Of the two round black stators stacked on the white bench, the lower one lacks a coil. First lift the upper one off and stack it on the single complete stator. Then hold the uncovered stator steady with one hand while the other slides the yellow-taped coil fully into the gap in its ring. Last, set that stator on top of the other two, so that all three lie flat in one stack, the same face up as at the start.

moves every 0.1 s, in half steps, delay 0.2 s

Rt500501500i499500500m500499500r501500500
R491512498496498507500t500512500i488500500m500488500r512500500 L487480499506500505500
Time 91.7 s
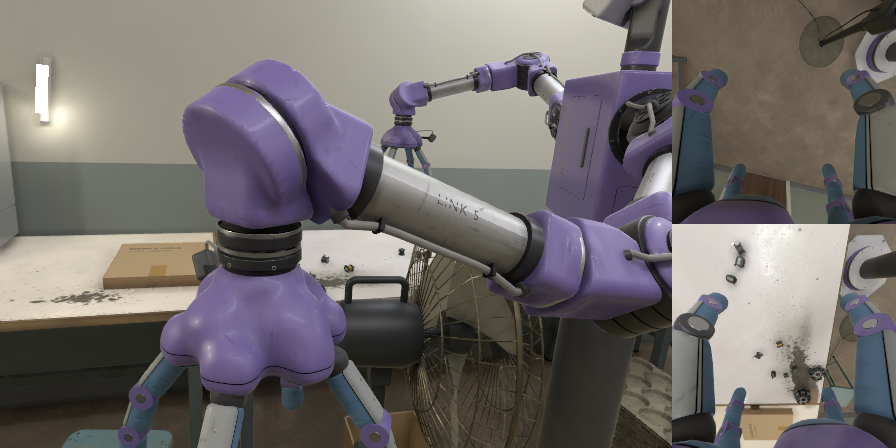C514 R556566656500600500449500414195t500390679i609500679m500609679r391500679 L490577334500600500517500599195t500610679i610500679m500390679r390500679

R479532497488496516500 L467448497516500515500
R467546495483496525500t500511500i489500500m500489500r511500500 L456422498524502521500
R460552491482494529500t500505499i497500499m500497499r503500499 L452412500527504524500
R454552483482494532500t500498501i496500501m500496501r504500501 L455408502525504526500
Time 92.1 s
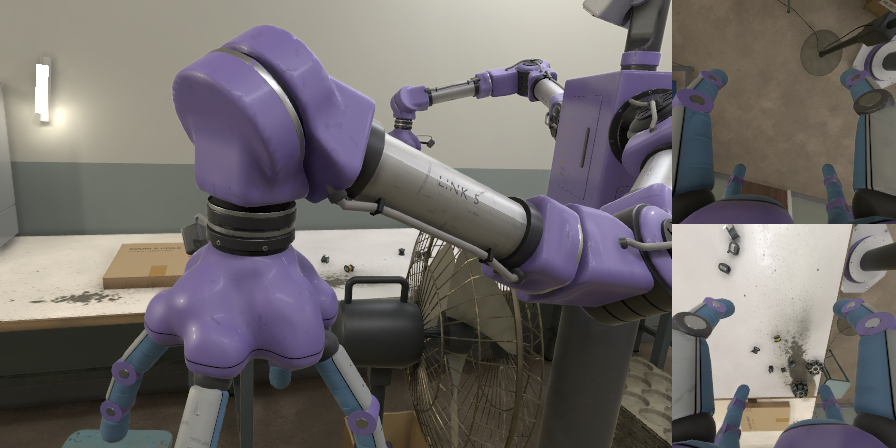C514 R553570655493600494451492413177t500401679i598500679m500598679r402500679 L485570334493599508518493598195t500610679i610500679m500390679r390500679

R448552477482494535500t500508502i479500502m500479502r521500502 L456406506525506526500
R446546473483496533500t500501500i499500500m500499500r501500500 L457414518524506524500
R445542469485496532500t500508501i489500501m500489501r511500501 L456426533521508522500
R440536465486498530500t500497498i510500498m500510498r490500498 L453438546518510519500
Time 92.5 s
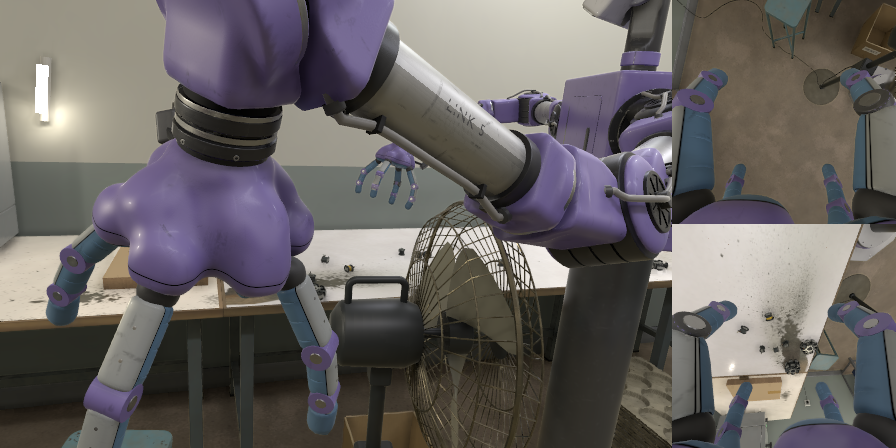C514 R542581650471594480459469414161t500406681i587500681m500586681r413500681 L475550336477593528524478594195t500610679i610500679m500390679r390500679

R433536464486500533500 L451444558515510516500
R427534464488502535500 L450448568512510514500
R423532468489504533500 L454456572510510509500
R419528470492506530500 L456460573509510508500
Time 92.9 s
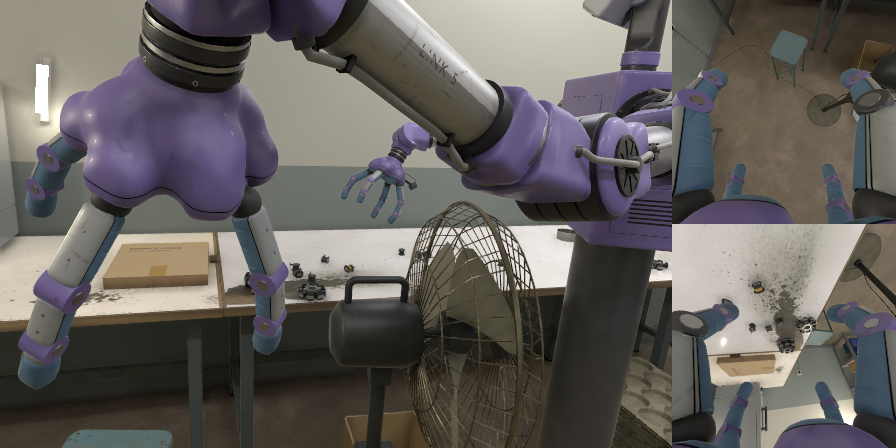C514 R529589643451582470470453417167t500406679i592500679m500592679r408500679 L464537347468585542534469589195t500610679i610500679m500390679r390500679

R415528477494510527500 L459464576507510507500
R413526480495512523500 L460464577506510505500
R410528483497516516500 L463464580506510505500
R406530485499518510500 L463462585503510506500
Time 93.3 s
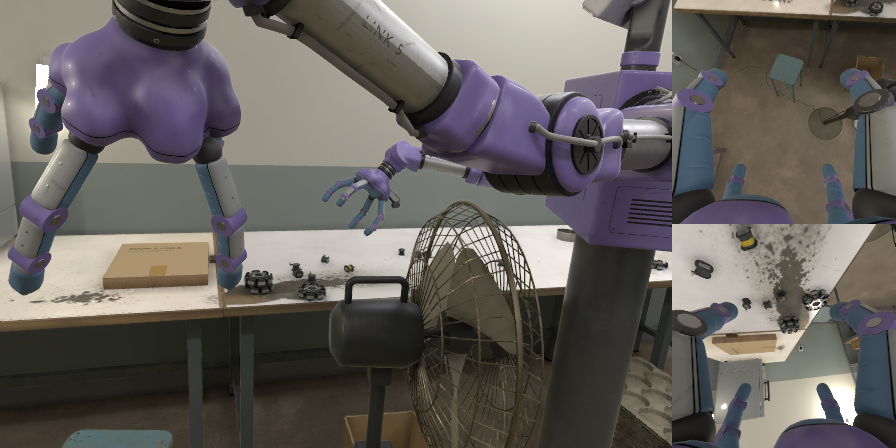C514 R512594637435569468477442422169t500405679i594500679m500594679r406500679 L455528363467581549542466584195t500610679i610500679m500390679r390500679

R404530484500520503500 L465464590502512504500
R401532481500522494500 L467464594503512503500
R400530477502524486500 L468464595503512503500
R399528471503526479500 L472466596502510504500
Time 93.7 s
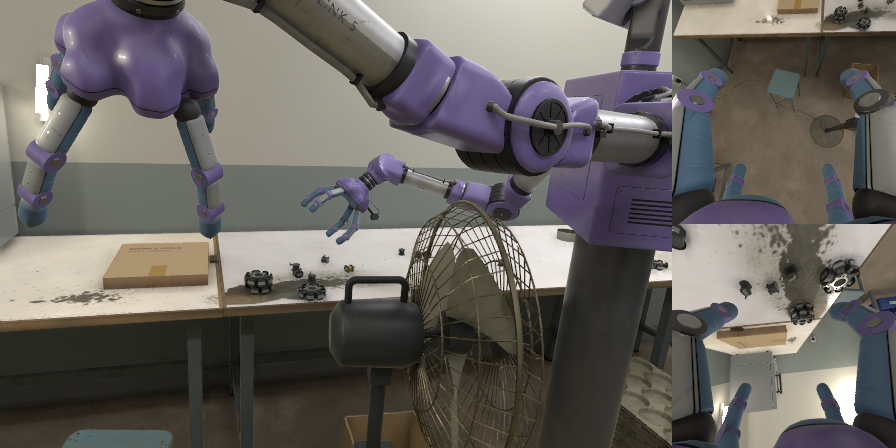C514 R492600634428565475471439426169t500405679i594500679m500594679r406500679 L448520382469579553550466579195t500610679i610500679m500390679r390500679

R403522464504528474500 L475464599500510503500
R406516452506530473500 L477466600500512503500
R411508441507530474500 L481466601500512503500
R413504432509530475500 L484466601499510501500
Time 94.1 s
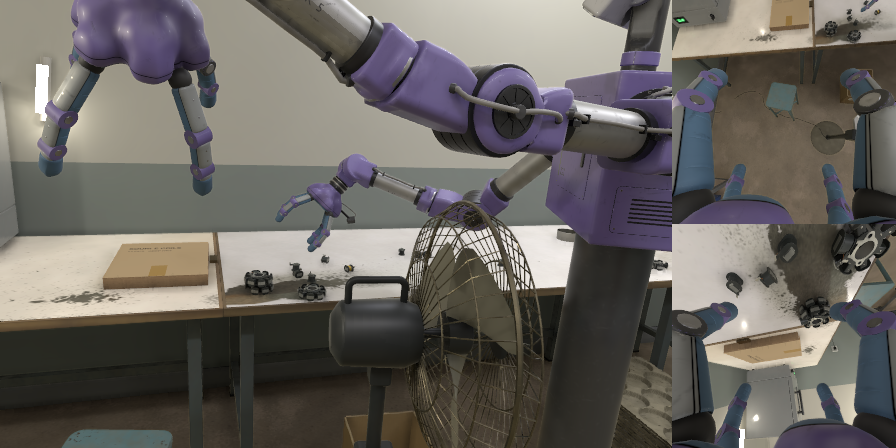C514 R471607628436576488449446433169t500405679i594500679m500594679r406500679 L442513403472578556557467575195t500610679i610500679m500390679r390500679

R417508431509532478500 L488466603499510501500
R422520437508534485500 L491466605499510501500
R432534447510534492500 L494470602499510501500
R444544460510530498500 L497468605499510501500
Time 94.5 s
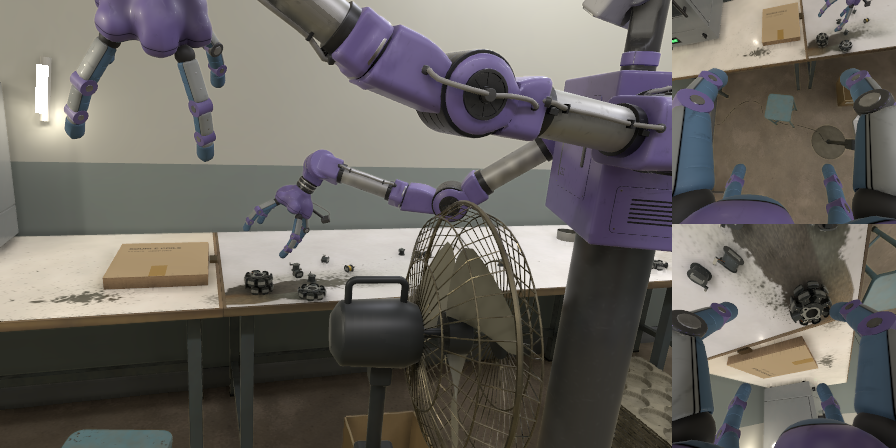C514 R454610615449586504428459444169t500405679i594500679m500594679r406500679 L439506425475578557563468571195t500610679i610500679m500390679r390500679

R459542468509524502500 L501470606496510502500
R472532475507516504500 L505470605496510502500
R484518482506510505500 L505476580499508501500
R491506492 L502490540
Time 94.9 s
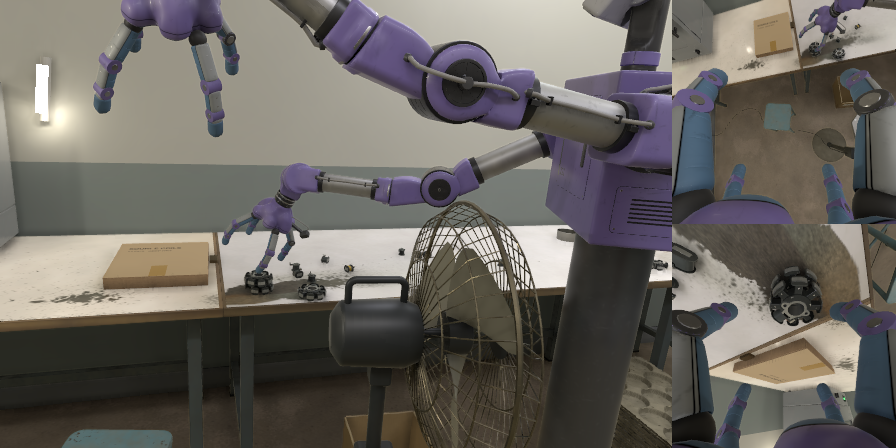C514 R443618607452586518418463457169t500405679i594500679m500594679r406500679 L439499447478579557568471567195t500610679i610500679m500390679r390500679

L499498507500502500500
R500498503500500500500
R501500501
hold
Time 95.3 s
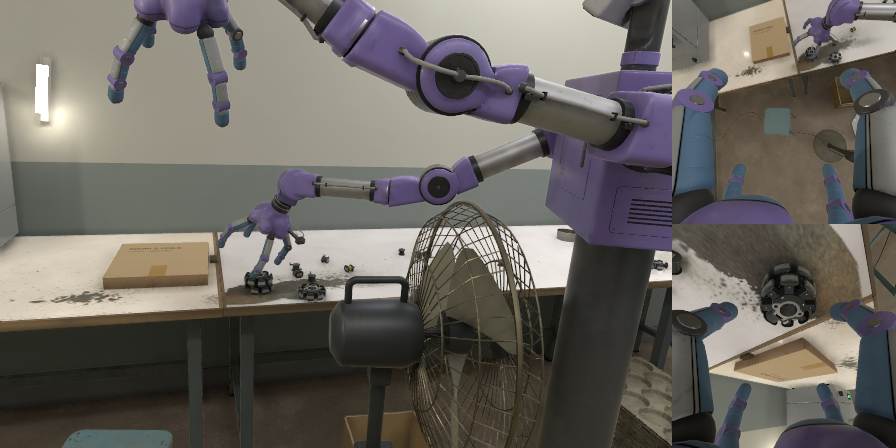C514 R441620605451585521417462458169t500405679i594500679m500594679r406500679 L439497455480580557570471565195t500610679i610500679m500390679r390500679

hold
R493522499501500501500t500509500i494500500m500494500r506500500 L505490542499504501500
R487544496502502504500t500515500i488500500m500488500r512500500 L511478586499508501500
R490548496502502504500i488500500m500488500r512500500 L516472611496508502500
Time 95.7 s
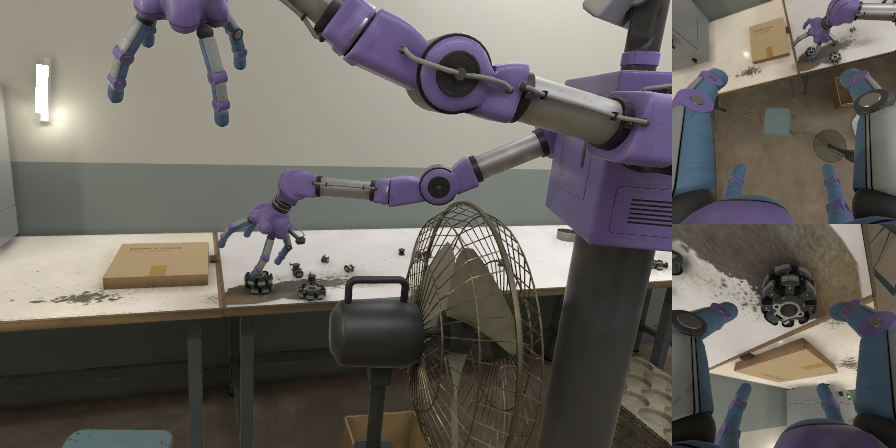C514 R441620605451585521417462458169t500405679i594500679m500594679r406500679 L439497455480580557570471565195t500610679i610500679m500390679r390500679

R493536496502500504500i488500500m500488500r512500500 L520474607496508502500
R496524496i488500500m500488500r512500500 L522476604497508500500
R499516499t500502500i488500500m500488500r512500500 L524478602497508500500
Rt500505500i488500500m500488500r512500500 L528478603497508500500
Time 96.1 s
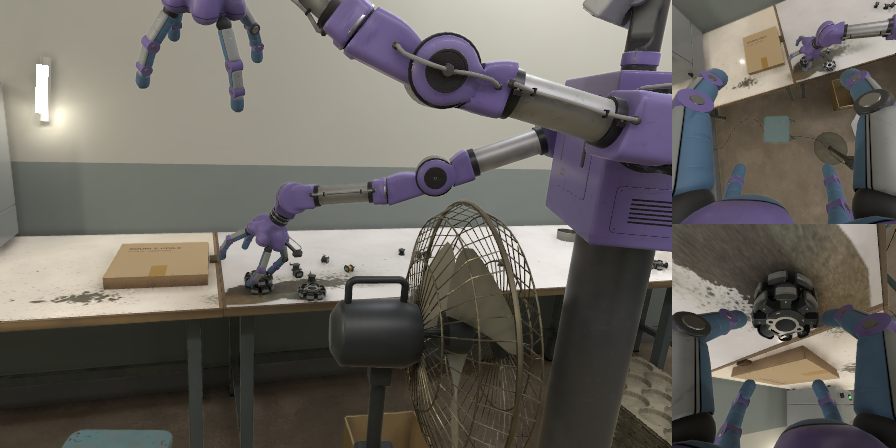C514 R439629605449583522418461458141t500420679i580500679m500580679r420500679 L443491478482581556575474561195t500610679i610500679m500390679r390500679

Rt500508500i501500500m500495500r505500500 L531480603499508501500
Rt500509500m500495500r505500500 L532484602499508499500
Rt500502500i492499499m500493499r507500499 L536488600499508499500
Rt500511499i469499495m500475495r525500495 L539488600500508497500
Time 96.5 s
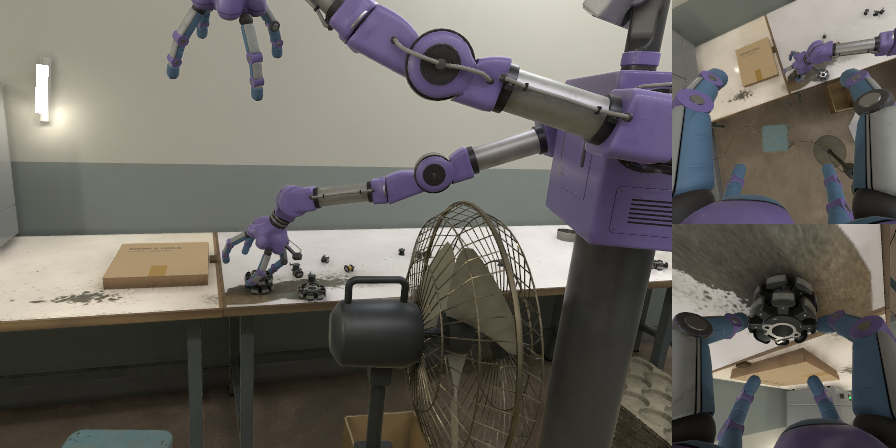C514 R439630605449583522418461458125t500425679i572501679m500569679r431500679 L449487500485582555578475557195t500610679i610500679m500390679r390500679

Rt500523497i452499488m500460489r540500489 L537492593500506497500
Rt500530495i453498486m500461487r539500487 L524494557
Rt500535493i462489488m500472490r528500490 L509498519
Rt500528495i476485494m500494500r506500500
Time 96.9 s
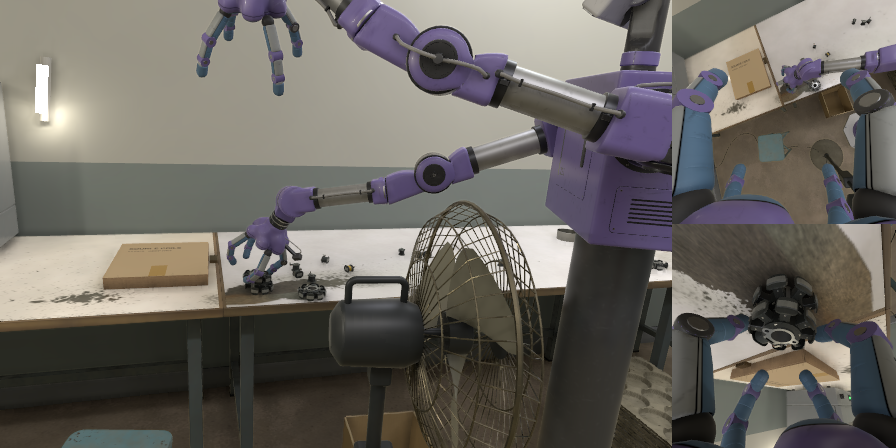C514 R439630605449583522418461458093t500427679i555512676m500540672r460500672 L457485520489583555580475554195t500610679i610500679m500390679r390500679

Rt500520497i491481500m500512507r488500507
Rt500513499i499479503m500521510r479500510 L501500501
Rt500510499i502480502m500520507r480500507
Rt500508500i501481502m500515505r485500505
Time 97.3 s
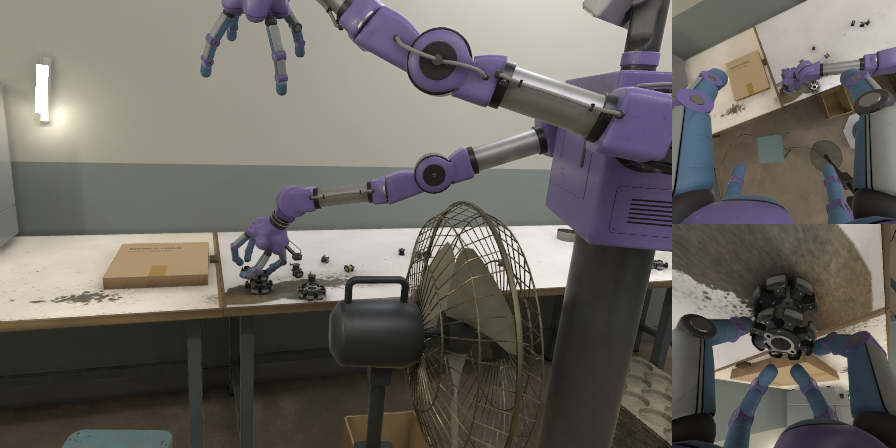C514 R439630605449583522418461458080t500431679i547520675m500530671r470500671 L457485520489583555580474554195t500610679i610500679m500390679r390500679

Rt500507499i499485500m500511502r489500502
R499496499t500505500i497489500m500508502r492500502
Rt500504499i496491499m500506501r494500501
Rt500504500m500505501r495500501
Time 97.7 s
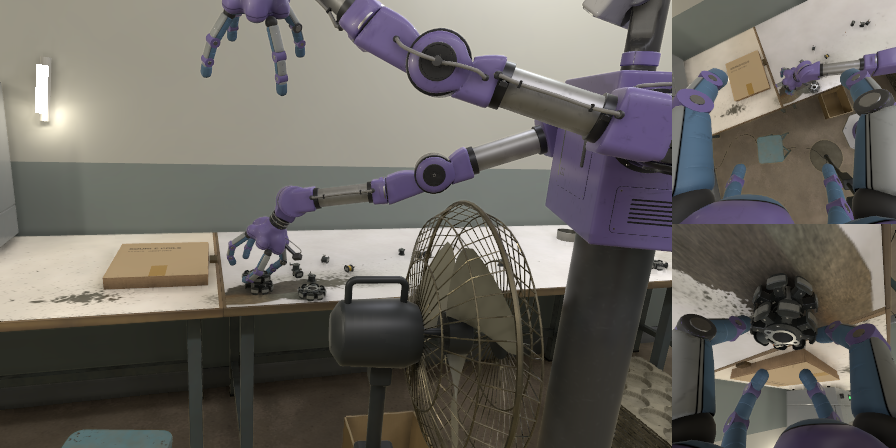C514 R439630605449583522418461458101t500428679i561510679m500549677r451500677 L457485521489583555580474554195t500610679i610500679m500390679r390500679

Ri495492500
R500490500 L510500522501502499500
R500470500t500507499i489496498m500497499r503500499 L527500560501504496500
R508460500t500510499i482499496m500492498r508500498 L538502580501504496500
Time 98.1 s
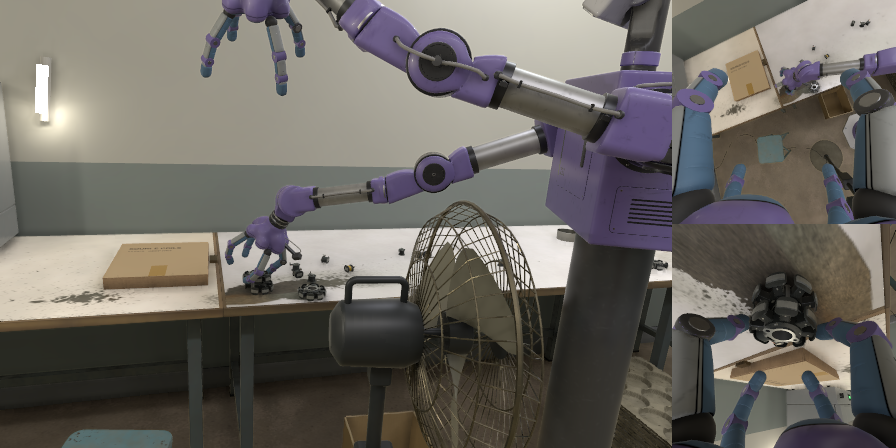C514 R439630604449583522418461458109t500426679i563507679m500555678r445500678 L458485521489583555580474554195t500610679i610500679m500390679r390500679

R525468496503500500500t500513499i478501495m500489497r511500497 L536504570501502496500
R538480491t500511499i485498497m500493498r507500498 L527508551501502496500
R541482491503500500500t500509499i492493499m500500501r500500501 L525508547503502494500
R551486492504500498500t500507500i497489501m500505502r495500502 L531512555504502490500
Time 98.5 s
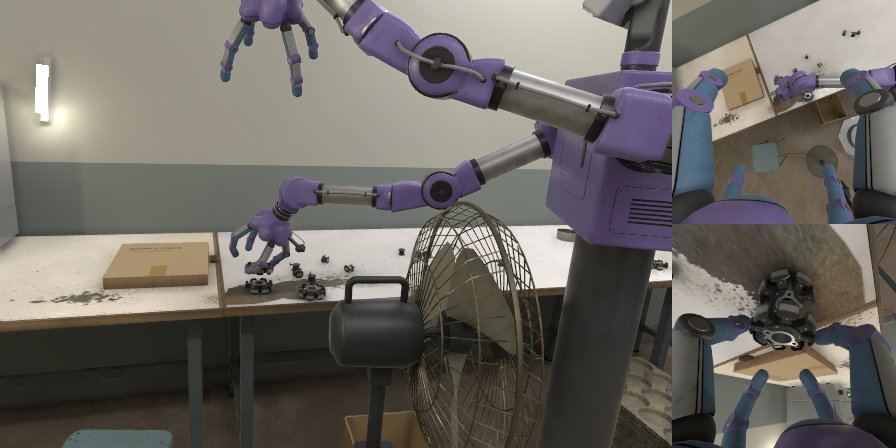C514 R442623604449583523418461458099t500428679i556513677m500547676r453500676 L465486535493582556581471552195t500610679i610500679m500390679r390500679

R567496488504500498500t500506500i499488501m500507502r493500502 L536522565506500487500
R583502483504500498500t500504500i499489501m500507501r493500501 L540530572508498483500
R591504483506500497500i498490500m500506501r494500501 L545538578510498477500
R597504482506500497500 L549542580511498473500
